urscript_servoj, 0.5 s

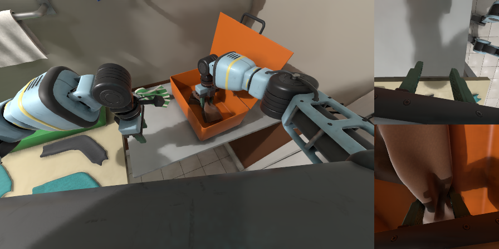R joints 104 10 -96 42 89 -85 12, 627 -159 800, -13 -7 -99, 34 -94 2, 42. L joints 99 36 -75 121 81 -101 -6, 408 127 920, 1 0 -100, -100 -2 -1, 50. Torso joints 415. Base. Head -6 57. Camera 178 -7 1308, 54 -5 -84, -10 -99 0
servoj([1.8212, 0.1750, -1.6694, 0.7290, 1.5528, -1.4851, 0.2151]) # right
rq_move(159) # right
servoj([1.7329, 0.6251, -1.3107, 2.1127, 1.4058, -1.7624, -0.1092]) # left
rq_move(139) # left
set_torso([0.415])
set_base([0.000, 0.000, 0.0000])
set_head([-0.1007, 0.9990])

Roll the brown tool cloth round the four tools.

servoj([1.8191, 0.1735, -1.6697, 0.7270, 1.5511, -1.4841, 0.2146]) # right
rq_move(179) # right
servoj([1.7330, 0.6245, -1.3107, 2.1111, 1.4059, -1.7623, -0.1103]) # left
set_base([0.000, 0.000, 0.0001])
